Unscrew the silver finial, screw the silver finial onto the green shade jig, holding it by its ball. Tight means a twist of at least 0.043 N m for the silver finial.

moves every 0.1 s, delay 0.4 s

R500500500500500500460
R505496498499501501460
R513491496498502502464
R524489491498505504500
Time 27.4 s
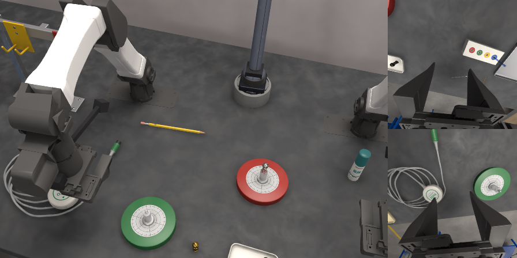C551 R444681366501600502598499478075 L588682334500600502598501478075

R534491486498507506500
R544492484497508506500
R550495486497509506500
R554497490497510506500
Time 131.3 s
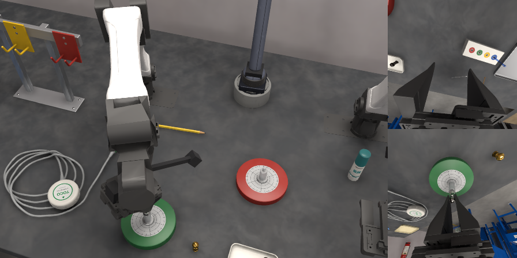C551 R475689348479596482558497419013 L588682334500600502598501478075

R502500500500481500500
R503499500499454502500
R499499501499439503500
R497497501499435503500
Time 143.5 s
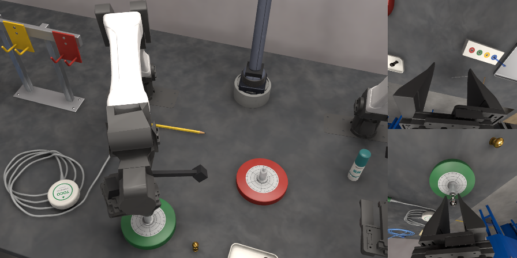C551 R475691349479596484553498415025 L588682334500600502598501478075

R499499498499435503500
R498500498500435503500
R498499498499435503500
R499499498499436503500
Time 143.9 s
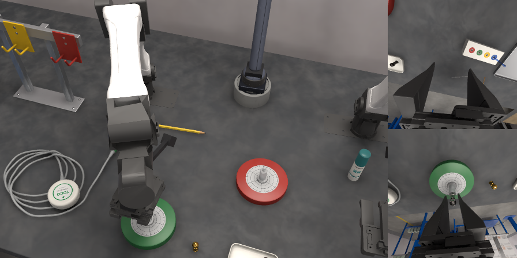C551 R475690349496596471599501489025 L588682334500600502598501478075

R500499496499436503500
R501500496500436503500
R501501497501436503500
R501502499501440503486
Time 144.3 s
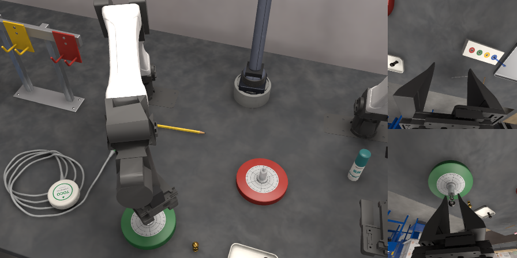C551 R474691349516596477571505571025 L588682334500600502598501478075

R500502499501459501500
R500501499500482500500
R499501500501496500496
hold
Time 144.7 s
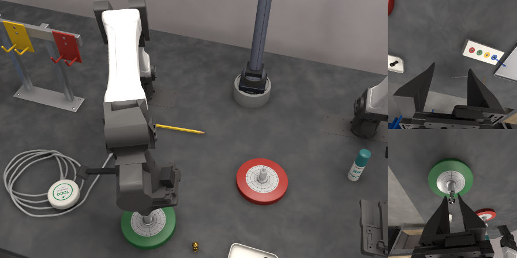C551 R475690348524597492501508600025 L588682334500600502598501478075

hold
hold
hold
R497499500500525499500
R496497501500550498500
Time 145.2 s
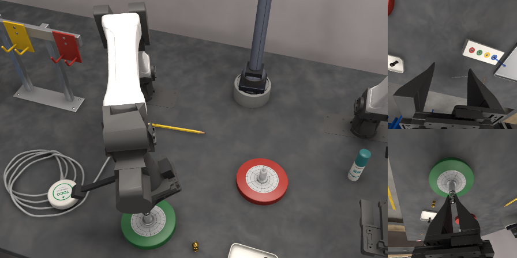C551 R475690347524597501465507594013 L588682334500600502598501478075

R497498502499563497500
R499498503499565497500
R499499503500565497500
R498499504500565497500
R499499504500565497500
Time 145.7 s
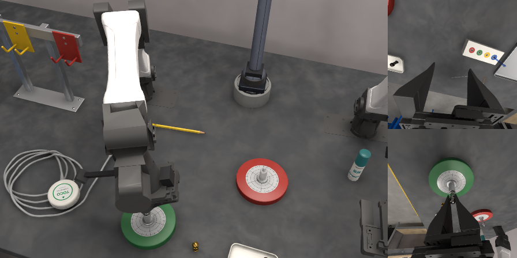C551 R475690347525597491507507600013 L588682334500600502598501478075

R499500504500565497500
R500501504501564497500
R501503504502564497500
R501503503502565497500
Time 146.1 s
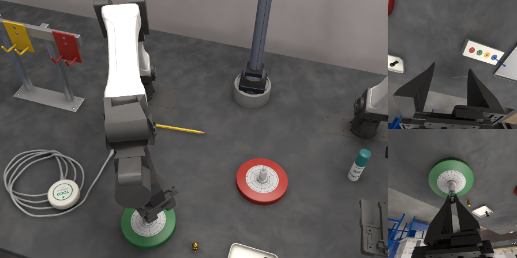C551 R475690348513595473582505557013 L588682334500600502598501478075

R502502503502564497500
R503502502502565498500
R503502502502560498500
R502501501501540498500
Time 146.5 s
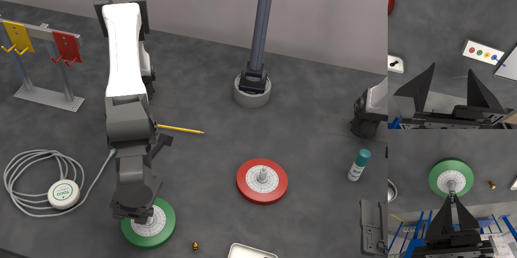C551 R475690348492595471596499472013 L588682334500600502598501478075

R502500501501514499512
R500499501500480501500
R498498501500453502500
R498498501499438502500
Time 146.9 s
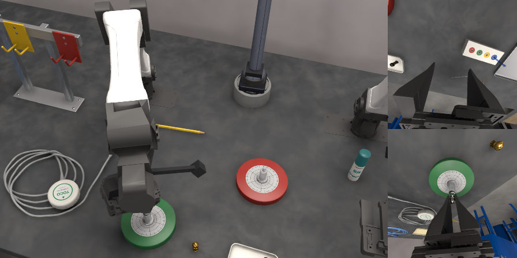C551 R475690349477596486543497410013 L588682334500600502598501478075

R499496501499434503500
R498495499498435503500
R497496498498436503500
R498498498499436503500
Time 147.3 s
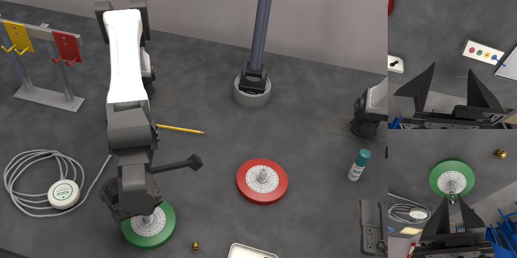C551 R475691349482596479571498430025 L588682334500600502598501478075

R499499498500436503500
R499499498500436503500
R500499497500436503500
R500500496500436503500
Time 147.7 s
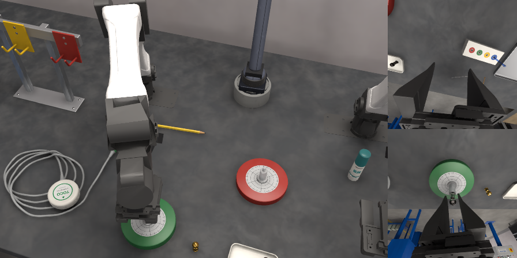C551 R474691348501596471599502512025 L588682334500600502598501478075

R501502497500436503500
R501503498500436503500
R501502499501440502493
R501501499501460501500
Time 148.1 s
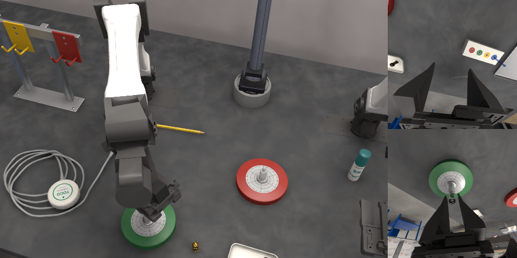C551 R474690348519596480553506584025 L588682334500600502598501478075

R501500499500486500492
R500500500500520499500
R500500501500547498496
R499500502499562497500
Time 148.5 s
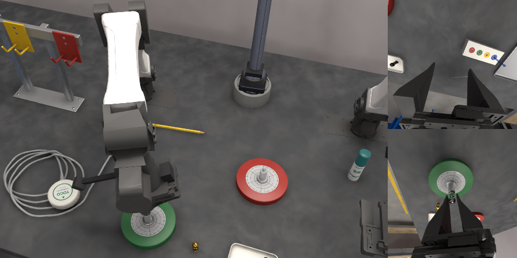C551 R475690347524597500473507596018 L588682334500600502598501478075

R498501502499565497500
R499501502500565497500
R499501502500564497500
R499502503500564497500
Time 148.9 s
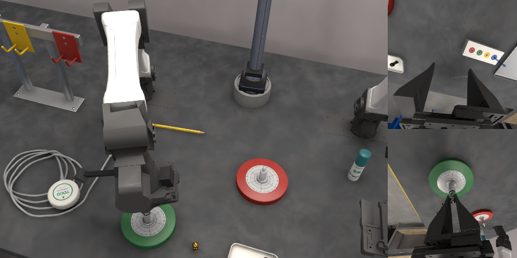C551 R475690347524597491507507599013 L588682334500600502598501478075

R500502503500564497500
R500503503500565497500
R501505502501565497500
R501504502501565497500
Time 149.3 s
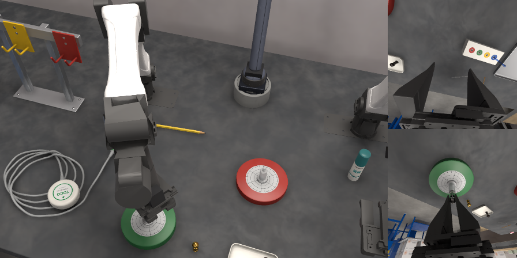C551 R475690348513596474582505557013 L588682334500600502598501478075

R502504501502565497500
R502504501502564498500
R502503501501560498500
R501503500501540499500
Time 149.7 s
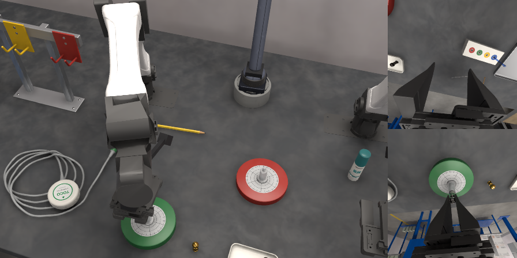C551 R475690348492595471596499472013 L588682334500600502598501478075

R501502500501514500512
R499500500500480501500
R497499500500453502500
R497498502499439503500
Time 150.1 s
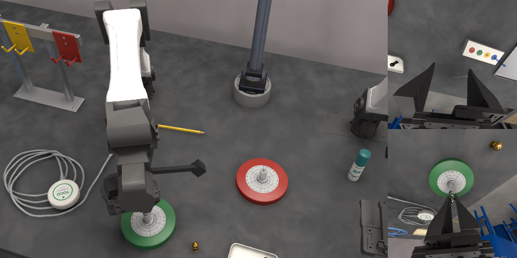C551 R475690349478596485543496410013 L588682334500600502598501478075

R497496502499436503500
R498495500498435503500
R498496497498435503500
R498499498499436503500
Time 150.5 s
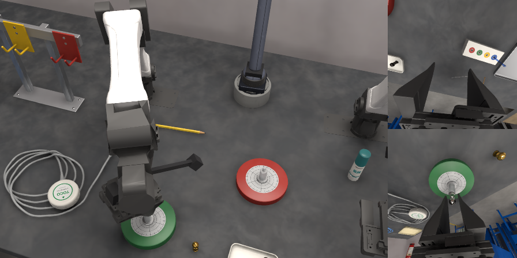C551 R475691348482596480571498430025 L588682334500600502598501478075

R498500498500436503500
R499500498499436503500
R499500498500437503500
R500499497500436502500
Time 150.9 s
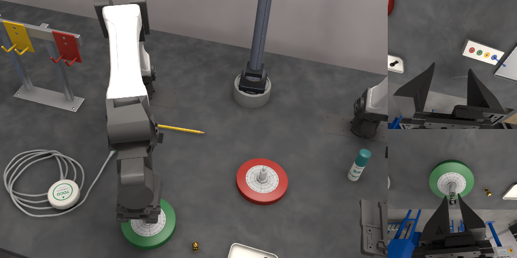C551 R474691348501596471599502512025 L588682334500600502598501478075

R500500496500435502500
R501501497500435503500
R501502499500440503486
R501502499501460501500
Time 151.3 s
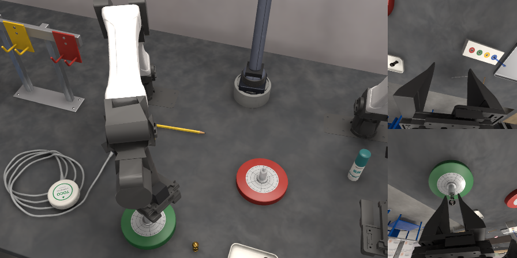C551 R474691348517596479563506578025 L588682334500600502598501478075

R501502499501481500500
R501502500501495500496
hold
hold
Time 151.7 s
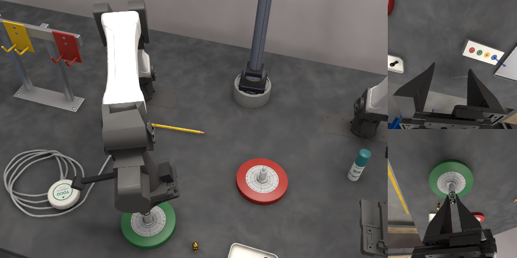C551 R474690347524597499473508596013 L588682334500600502598501478075

hold
R500502500
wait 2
R501500501500525499500
R502499503500550498500
R501499503499564496500
R501500503499564496500
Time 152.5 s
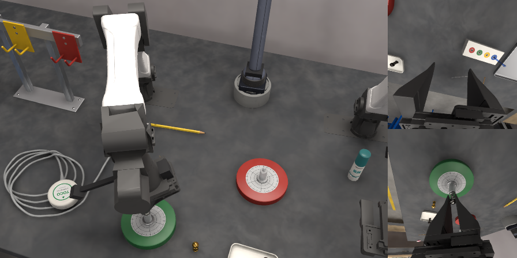C551 R474690347524597501465507594013 L588682334500600502598501478075

R501500503500563496500
R502500504500564496500
R502500503500564497500
R502501503500564497500
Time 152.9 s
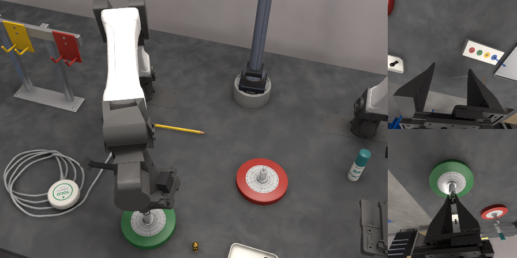C551 R475690348523596485530508595013 L588682334500600502598501478075

R502502502500564497500
R502503501500565497500
R502503501501564497500
R502503500501564497500
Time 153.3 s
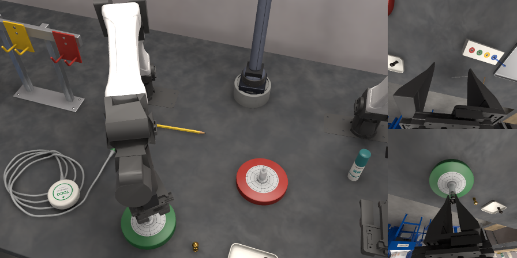C551 R475690348507596472593504538013 L588682334500600502598501478075

R502503500501564498500
R501502500501560498500
R500502501501540499500
R500501501501514500512
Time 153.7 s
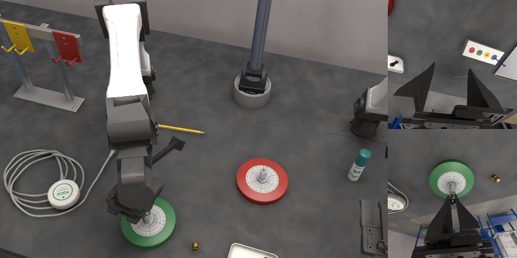C551 R475690349487596475587499452013 L588682334500600502598501478075

R498500501500480502500
R496499502500453503500
R497499502499438503500
R498497502499435503500
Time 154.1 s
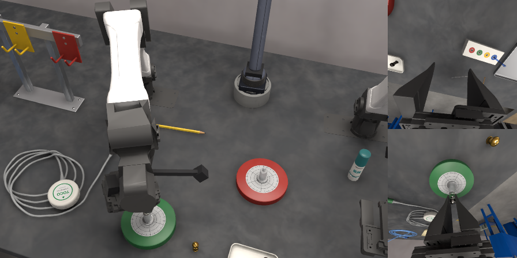C551 R476690349478597487538496408015 L588682334500600502598501478075

R498495499498435503500
R498495498498435503500
R498497497499436503500
R498500497500436503500
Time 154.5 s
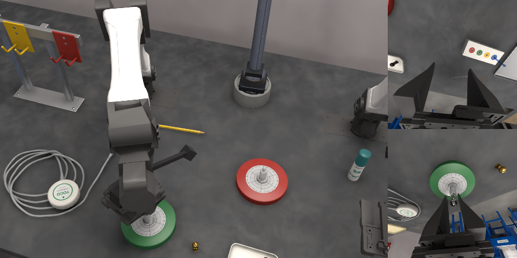C551 R475691349486596476585499447025 L588682334500600502598501478075

R498500496500436503500
R499499495499436503500
R500500496499436503500
R501502498501436503500
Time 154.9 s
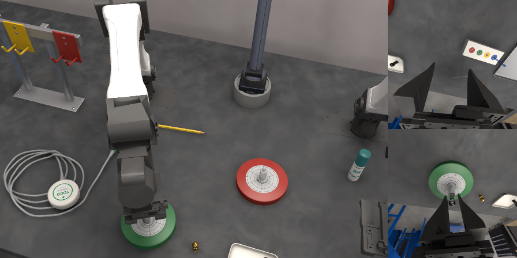C551 R475691349504596472597503523025 L588682334500600502598501478075

R501503498501436503500
R500502498501440502493
R500501499500460501500
R501500499500486500492
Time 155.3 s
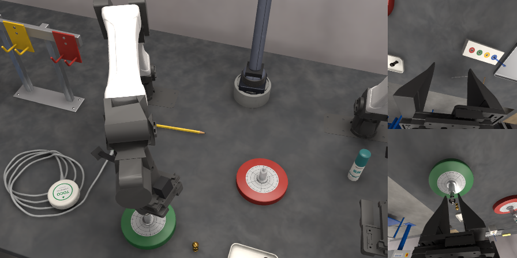C551 R474690348521596482544507590025 L588682334500600502598501478075

R501500500500520499500
R500499502500547498500
R500499503499561497500
R499499503500565497496
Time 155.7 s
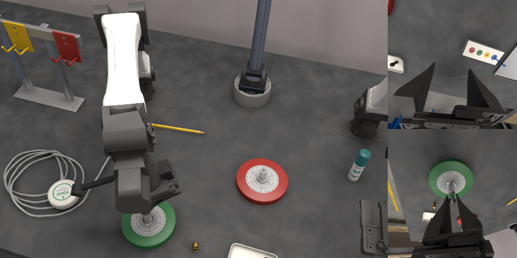C551 R475690347524597500467508594013 L588682334500600502598501478075

R500500503500565496500
R500500504500565496500
R500500504500564497500
R501500503500564497500
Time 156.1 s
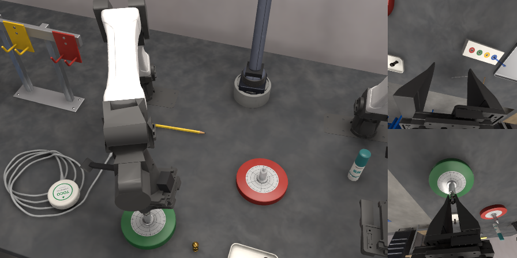C551 R475690347524596488518508598013 L588682334500600502598501478075

R501501503501565497500
R502503502501565497500
R502503502501564497500
R503503501501564497500
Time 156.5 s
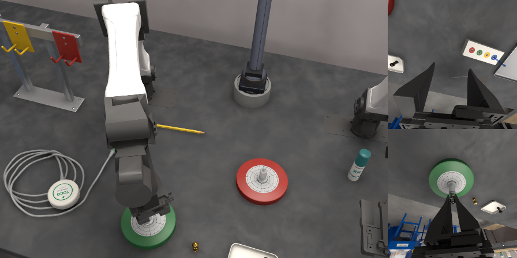C551 R475690348508595471592504538013 L588682334500600502598501478075

R503503501501564497500
R502502501501560497500
R502502500501540498500
R501502500501514500512
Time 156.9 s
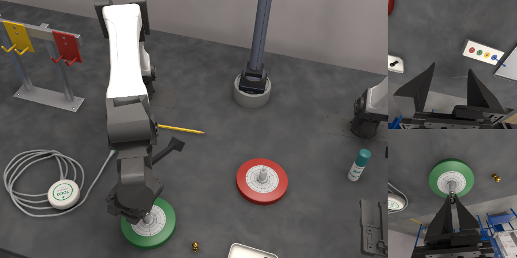C551 R475690349487596474588499452013 L588682334500600502598501478075

R499500500501480501500
R498499501500453502500
R498498502499438503500
R498497503499435503500
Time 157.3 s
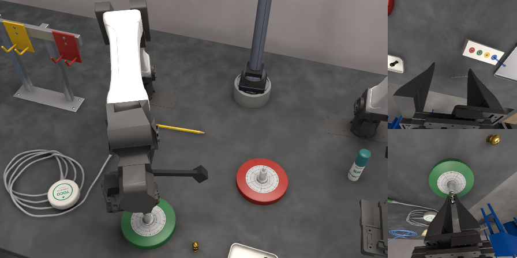C551 R476691349477596487538496408013 L588682334500600502598501478075

R498495500498435503500
R498495498498435503500
R498497497499435503500
R499499496500435503500
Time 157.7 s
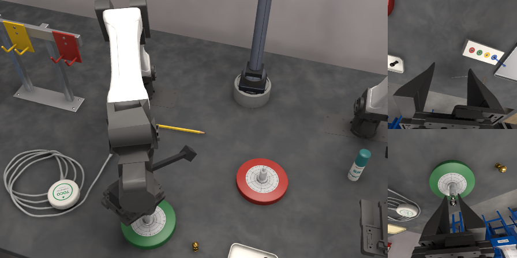C551 R475691349486596476585499447025 L588682334500600502598501478075

R499499496499436503500
R499500495499436503500
R499501496500436503500
R500502497501435503500
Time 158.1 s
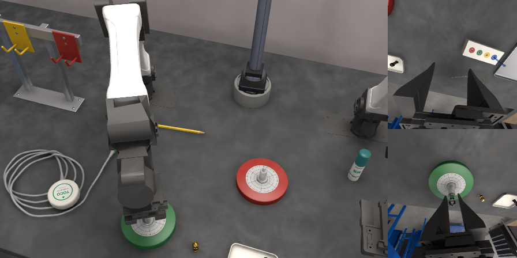C551 R475691349507596472594503533025 L588682334500600502598501478075

R501502499501435503500
R501502499500440502486
R500501499500461501500
R500501499500483500500
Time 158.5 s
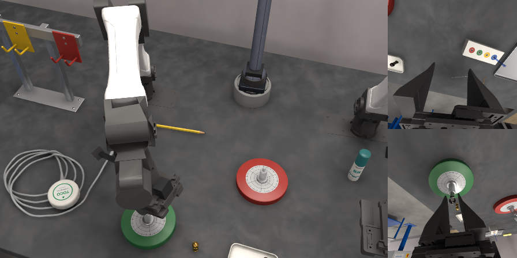C551 R474690348522596485534507594025 L588682334500600502598501478075

R500502499501496500496
R500502499501499500500
hold
hold
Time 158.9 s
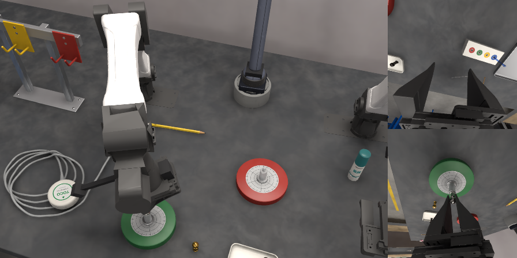C551 R475690347524597501467508594013 L588682334500600502598501478075

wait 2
R498500500500522499500
R497499500500544498500
R499499501499555497500
R501500501499554497500
R500500501499542498500
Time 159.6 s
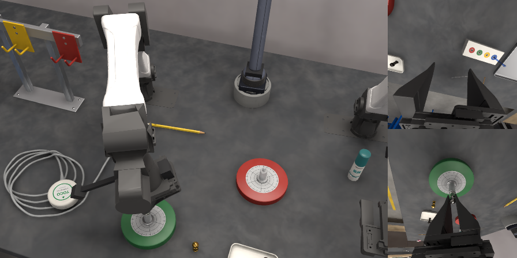C551 R475690347524597501466507594013 L588682334500600502598501478075

R500500501500528499500
R500501501500521500500
R500501501500519500500
R500501501499519499500
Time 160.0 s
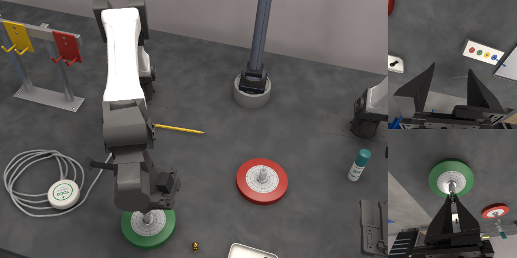C551 R475690348523596485530507595013 L588682334500600502598501478075

R500501501499519499500
R501501501500519499500
R501501501500519500500
R501501501500519500500
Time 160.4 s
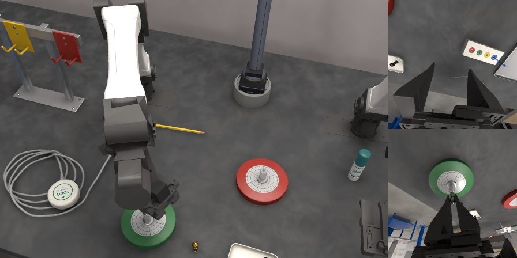C551 R475690348519596479560506580013 L588682334500600502598501478075

R500501501500519499500
R501501501499519499500
R501501502499519499500
R501501501500519499500
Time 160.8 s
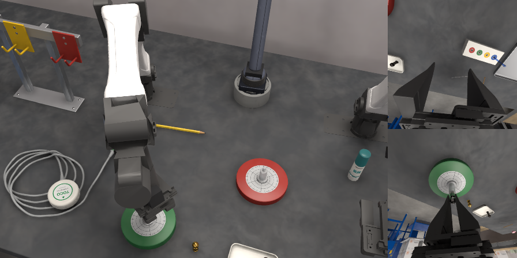C551 R475690348514596474579505562013 L588682334500600502598501478075

R501502501501519499500
R501502501501519499500
R501502501501519500500
R501503500501519500500
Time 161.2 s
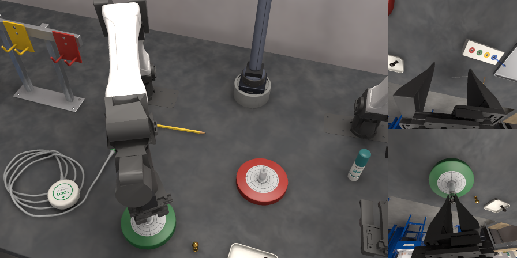C551 R475690348508595471592504539013 L588682334500600502598501478075

R501503500501522499500
R501503501502534498500
R502504501501545498500
R503503501501544498500
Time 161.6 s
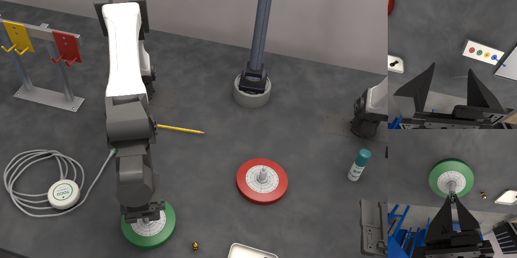C551 R475690348502595470599503515013 L588682334500600502598501478075

R502503501501537499500
R502503501501531499500
R502503501501530499500
R502503501501530498500
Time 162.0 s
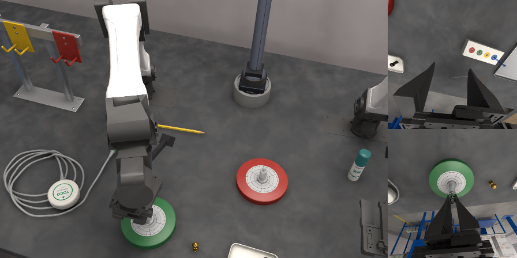C551 R475690348494596471598500480013 L588682334500600502598501478075

R502503501501528499500
R502503501502522499500
R502502501502516499500
R502502500501512499500
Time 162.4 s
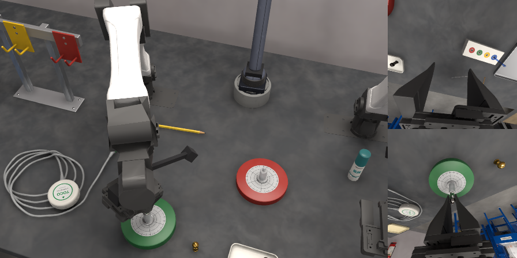C551 R475690349482596478573498431013 L588682334500600502598501478075

R501503500501511500500
R501503500501511500500
R501502500501512500500
R500502500501512500500
